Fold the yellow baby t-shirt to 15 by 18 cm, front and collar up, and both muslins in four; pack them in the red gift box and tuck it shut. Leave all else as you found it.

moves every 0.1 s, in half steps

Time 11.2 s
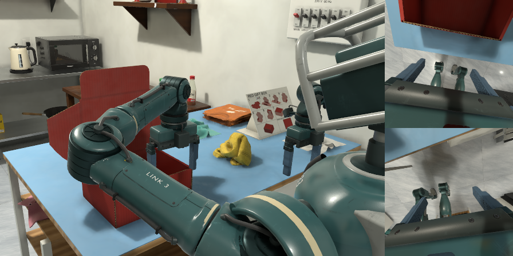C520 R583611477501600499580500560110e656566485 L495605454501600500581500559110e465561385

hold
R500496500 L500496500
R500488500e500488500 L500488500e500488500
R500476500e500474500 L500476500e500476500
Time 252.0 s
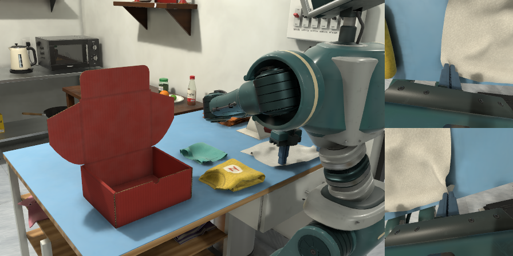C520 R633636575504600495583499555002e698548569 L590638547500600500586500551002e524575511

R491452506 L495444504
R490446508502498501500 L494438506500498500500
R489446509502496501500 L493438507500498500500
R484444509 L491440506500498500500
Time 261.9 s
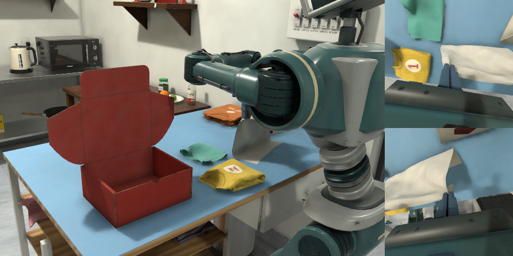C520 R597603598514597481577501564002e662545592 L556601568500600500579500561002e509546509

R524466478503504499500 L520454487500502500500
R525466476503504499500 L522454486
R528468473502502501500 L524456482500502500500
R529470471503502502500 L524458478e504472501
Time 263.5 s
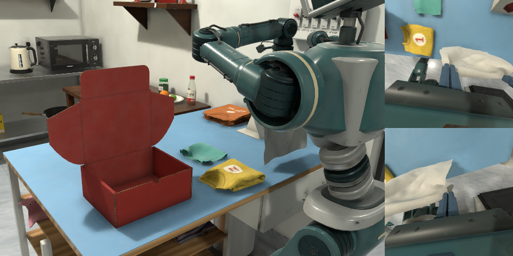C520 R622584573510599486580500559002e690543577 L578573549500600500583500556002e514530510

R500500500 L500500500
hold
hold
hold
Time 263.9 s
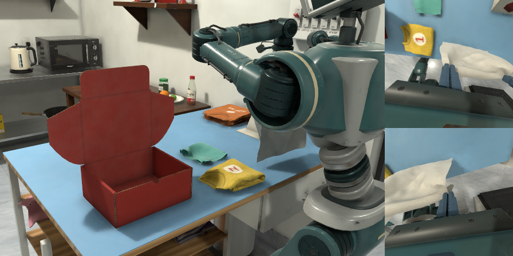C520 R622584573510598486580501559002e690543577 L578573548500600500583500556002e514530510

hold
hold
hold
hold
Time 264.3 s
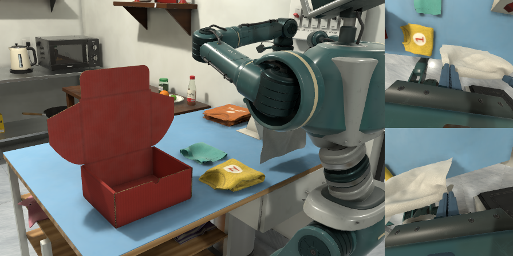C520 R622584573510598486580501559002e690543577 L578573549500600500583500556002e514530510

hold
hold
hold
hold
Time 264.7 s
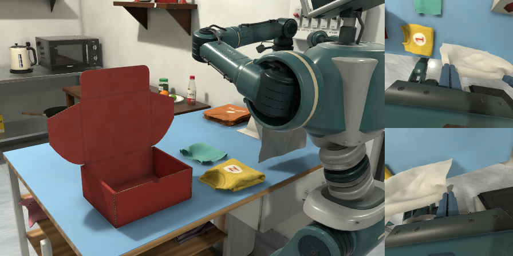C520 R622584573510598486580501559002e689543577 L578573549500600500583500556002e514530510

hold
hold
hold
hold
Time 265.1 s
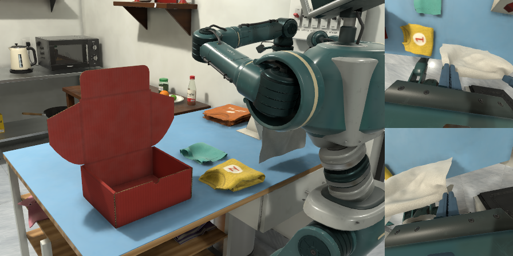C520 R622584573510598486580501559002e689543577 L578573549500600500583500556002e514530510

hold
hold
hold
hold
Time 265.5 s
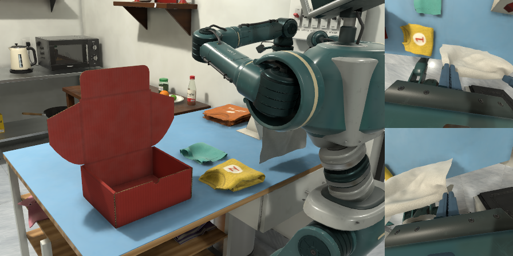C520 R622584573510598486580501559002e689543577 L578573549500600500583500556002e514530510

hold
hold
hold
hold
R496504507 L496504507
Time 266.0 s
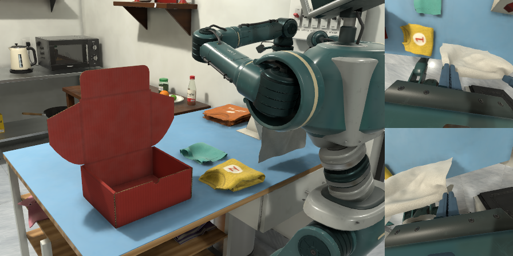C520 R622584573510598486580501559002e689543577 L578573549500600500583500556002e514530510

R492510516502498501500 L492508516
R485516526503496502500 L489514524500498500500
R482518531506498502500 L486518529500496500500
R479520532504498501500 L481520528500496500500
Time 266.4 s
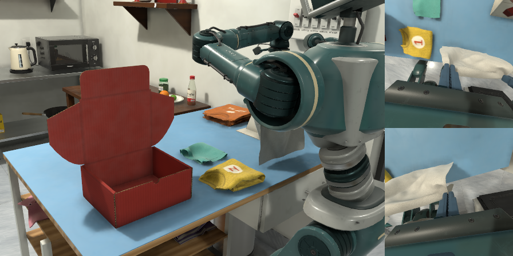C520 R619587578509599488579500561002e687543579 L576576553500600500582500557002e514531511

R477522531502498501500 L480522527
R478524529 L478524529500498500500
R480526527 L480524527
R480526527 L481526526
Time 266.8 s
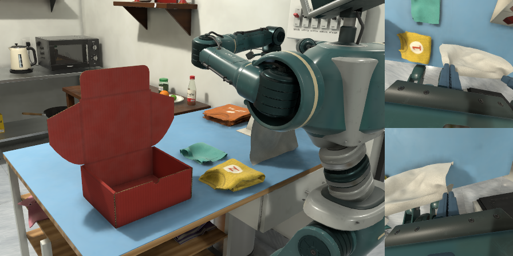C520 R614592583509599489579500561002e683544582 L572581559500600500581500558002e514535511

R480524527e480498513 L479528524
R481526526e481496511 L480530523
R479528524 L480530523
R479526524 L480530523
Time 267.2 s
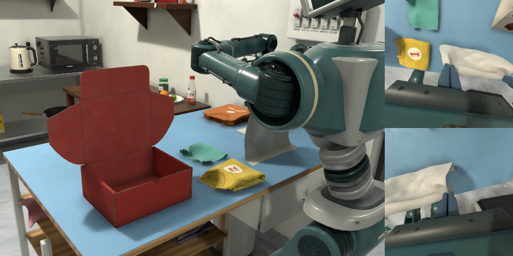C520 R609598590509599489579500561002e678544585 L567588565500600500581500558002e513539512

R479526524 L480532523
R480528523 L481534521
R481528521 L483534518
R483530518 L485534516
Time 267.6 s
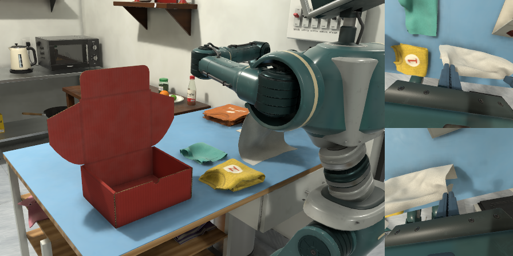C520 R605604595509599489579500561002e673545588 L563596569500600500581500558002e513543512

R485530519 L487536513
R486530517 L488538511e498512499
R486530514 L488538511
R487532513 L489540509
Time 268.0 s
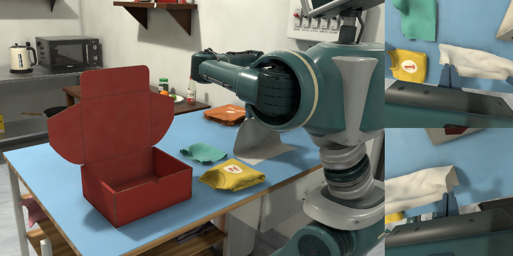C520 R602611599509599489579499561002e669546590 L560604572500600500581500558002e514546512

R488532514 L491540506
R491526511 L494532506
R496518507 L495524504
R499508502
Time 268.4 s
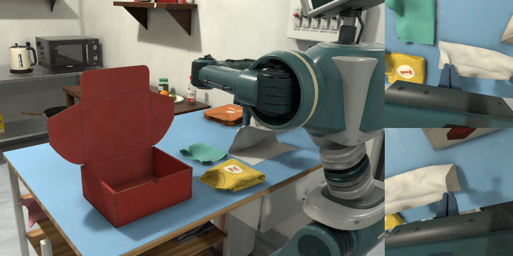C520 R600617601509599489579499561002e666548591 L558611573500600500581500558002e514550512

L500502500
R500500500 L500500500
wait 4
R500506500 L502508497
R503514499501500503500 L503518495
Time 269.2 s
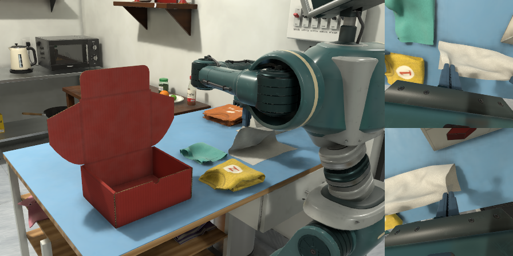C520 R600618601509599489579499561002e666549591 L558612573500600500581500558002e514551512

R504522498502498504500 L506528492
R507526497 L509534489
R508528496502498504500 L509538489
R507528493502498504500 L509538489
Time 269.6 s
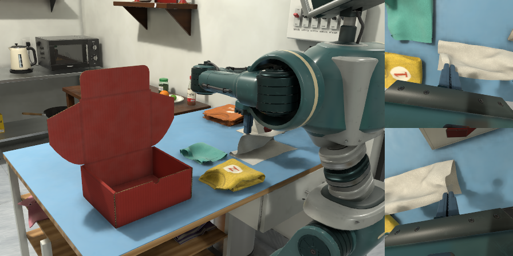C520 R601623601507599491578501562002e668550590 L560620571500600500581500558002e514555512

R507526493503498502500 L512536486500498500500
R509528494503498502500 L513536484e503512502
R510528492503498502500e509500497 L512536486500496500500
R509528489e507500497 L513534487
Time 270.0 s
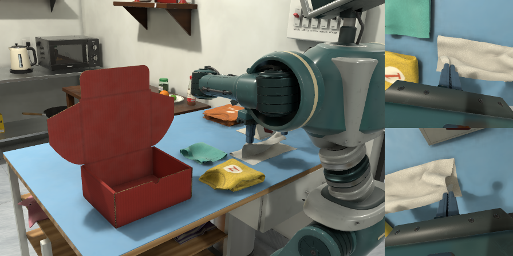C520 R603630599505600493577501564002e670552589 L563628568500600500580500560002e514559512

R508528491503500502500 L514534486500498500500
R509530489 L514536486
R509530489502498501500 L512536486500498500500
R508530491 L512534486
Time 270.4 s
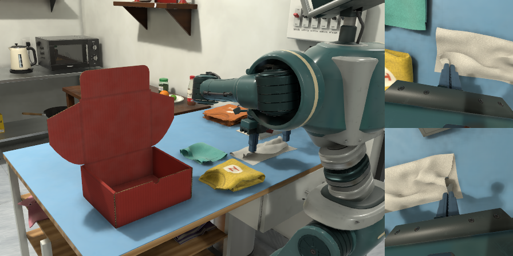C520 R605635597504600495577500564002e671553588 L565635565500600500579500561002e515563511

R507526493502500501500 L509528489
R503518495 L506520492
R503510495 L502510497
hold
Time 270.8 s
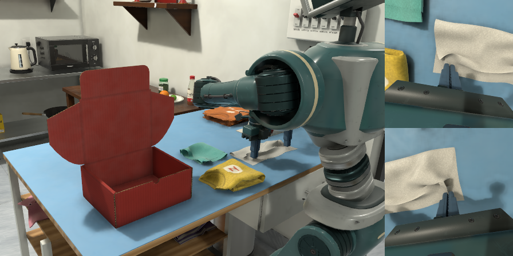C520 R606640595503600495577500564002e672555588 L567640563500600500579500561002e516565511

hold
hold
R498486503 L498488503
R496474507 L497480505
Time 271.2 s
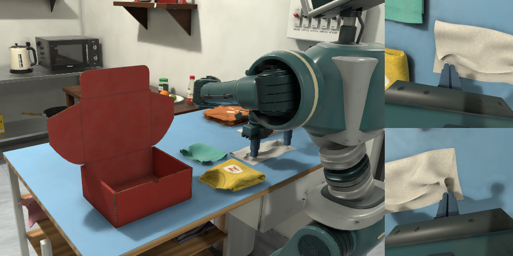C520 R606638596503600496577500564002e672554588 L567639564500600500579500561002e516565511

R496478507 L496484502
hold
R500500500
hold
R500500500502500501540 L500500500500500500540
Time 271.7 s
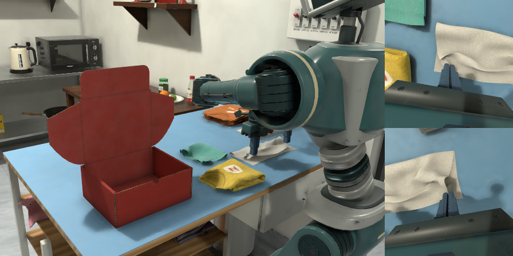C520 R606636596503600495577500564002e672554588 L566637564500600500579500561002e515564511

R503500502502500501540 L497500498500500500540
R508498506502502501536 L494500494500500500538
R513498509503502502500 L489498491
R517498511503500502500 L485498490
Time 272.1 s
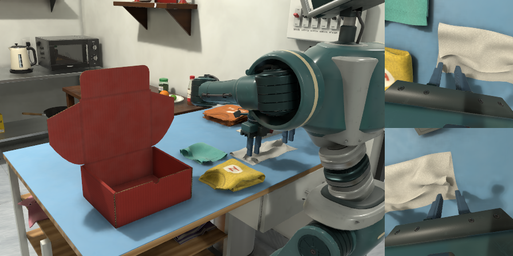C520 R607636597502600497577500563035e674553587 L565637562500600500579500561033e514564510

R515498510503500502500 L487498491
R510498507 L491498492
R505500503
R502500501
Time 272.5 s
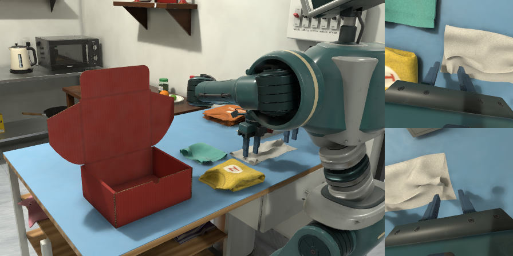C520 R610636599501600499577500563044e677553586 L563637561500600500579500561044e511564509

hold
hold
R503502502 L501504496499500502500
R505506503503500499500 L499508490
R509512504504498498500 L497512486498500503500
